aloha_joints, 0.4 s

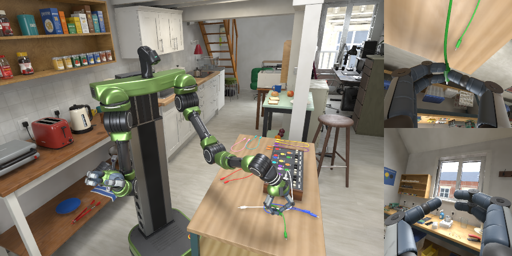R joints 40 2 142 57 -51 28, 505 -469 449, 69 -52 50, -68 -70 22, 21, tips 0 -19 129, 12 18 131, -12 18 131. L joints -10 48 65 -31 -79 -119, 799 136 135, 22 -11 -97, 64 76 6, 2, tips 0 8 125, 12 -12 129, -12 -11 130. Torso joints 529. Base. Camera 1173 -615 877, -72 57 -39, 64 77 -5
[-0.181, 0.831, 1.142, -0.539, -1.384, -2.070, 0.02, 0.000, 0.008, 0.125, 0.012, -0.012, 0.129, -0.012, -0.011, 0.130, 0.691, 0.031, 2.472, 0.996, -0.898, 0.494, 0.16, 0.000, -0.019, 0.129, 0.012, 0.018, 0.131, -0.012, 0.018, 0.131, 0.529, 0.000, 0.000, 0.000]

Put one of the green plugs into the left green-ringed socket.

[-0.168, 0.692, 1.447, -0.529, -1.423, -1.665, 0.00, 0.000, -0.010, 0.111, 0.012, 0.005, 0.119, -0.012, 0.007, 0.119, 0.691, 0.031, 2.471, 0.996, -0.898, 0.494, 0.17, 0.000, -0.020, 0.129, 0.012, 0.018, 0.131, -0.012, 0.018, 0.131, 0.529, 0.000, 0.000, 0.000]
